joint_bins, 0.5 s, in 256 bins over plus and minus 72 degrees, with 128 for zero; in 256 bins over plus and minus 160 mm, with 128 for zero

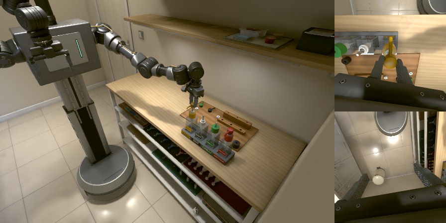R joints 153 13 -121 124 -42 43 -158, 374 -104 510, 0 0 -100, 0 100 0, 110. L joints 61 15 -4 41 39 -106 27, 684 451 238, 0 0 -100, -97 24 1, 29. Torso joints 930. Base. Camera 1206 -198 819, -60 51 -61, 66 75 -2

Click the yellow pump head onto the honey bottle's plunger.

128 128 128 128 128 128 128 255 127 128 128 129 129 128 129 48 128 128 128 128
